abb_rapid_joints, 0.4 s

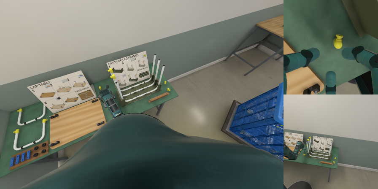R joints -24 18 82 10 -62 159, 505 200 120, 2 -5 -100, -74 -67 2, 42, tips 0 -29 152, 25 15 153, -26 15 152. Torso joints 721. Base. Camera 95 -13 899, 48 -10 -87, -20 -98 0
MoveAbsJ [-24.3,17.9,82.0,9.7,-61.9,159.5], vmax, fine, tool0;
g_MoveTo 42.2;
Set_thumb [0.0,-29.2,152.2];
Set_index [25.3,14.6,152.7];
Set_middle [-25.7,14.8,151.9];
Set_torso [721.1];
Set_base [0.0,0.0,0.0];

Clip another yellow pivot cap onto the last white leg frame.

MoveAbsJ [-23.2,15.3,76.5,9.5,-53.6,158.9], vmax, fine, tool0;
g_MoveTo 42.4;
Set_thumb [0.0,-29.9,152.2];
Set_index [25.2,14.4,152.1];
Set_middle [-25.6,14.6,151.9];
